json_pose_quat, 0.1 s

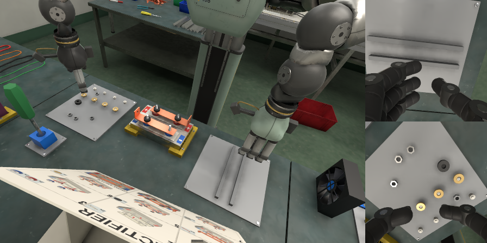R 557 -294 102, 0 1 -100, -58 -81 -1, 30, tips 0 -25 129, 23 100 131, 0 23 131, -23 102 129. L 525 281 120, 0 -1 -100, -100 -5 0, 13, tips 0 16 145, 23 -15 146, 0 -15 147, -23 -15 147. Base. Camera 903 200 517, -66 -23 -72, -44 89 12
{"right": {"position": [0.557, -0.294, 0.102], "rotation": [0.004, -0.953, 0.304, 0.003], "gripper": 0.030, "thumb": [0.000, -0.025, 0.129], "index": [0.023, 0.100, 0.131], "middle": [0.000, 0.023, 0.131], "ring": [-0.023, 0.102, 0.129]}, "left": {"position": [0.525, 0.281, 0.120], "rotation": [0.004, 0.723, -0.691, 0.002], "gripper": 0.013, "thumb": [0.000, 0.016, 0.145], "index": [0.023, -0.015, 0.146], "middle": [0.000, -0.015, 0.147], "ring": [-0.023, -0.015, 0.147]}, "base": [0.000, 0.000, 0.000]}

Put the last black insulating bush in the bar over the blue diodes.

{"right": {"position": [0.559, -0.327, 0.072], "rotation": [0.000, -0.954, 0.300, 0.002], "index": [0.023, 0.103, 0.128], "ring": [-0.023, 0.103, 0.129]}, "left": {"gripper": 0.014, "thumb": [0.000, 0.017, 0.145], "index": [0.023, -0.015, 0.147]}}
